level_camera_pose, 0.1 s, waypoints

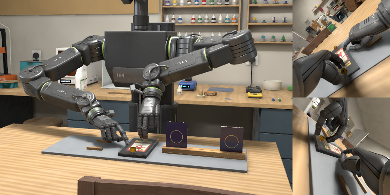R -94 349 1095, 27 89 -37, 51 -45 -73, 0, tips 28 65 79, 25 92 102, 4 34 54, -8 32 50, -19 31 46. L -4 314 1133, -1 100 1, 20 -1 98, 24, tips 12 -21 104, 20 -58 105, 5 -58 105, -8 -34 55, -18 -33 50. Base. Camera 354, 0 17 99, 100 0 0
R477587524527589463551455427000t500500500i500500500m500500500r500500500l500500500 L499578533499600501520499598024t500500500i500500500m500500500r500500500l500500500 B500500500

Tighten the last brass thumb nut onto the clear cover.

R476589524525590464551456426000t500501500i498484504r500500501 L499579532500600500513500599018t500498501i500504500m500504500r500500499l500500499
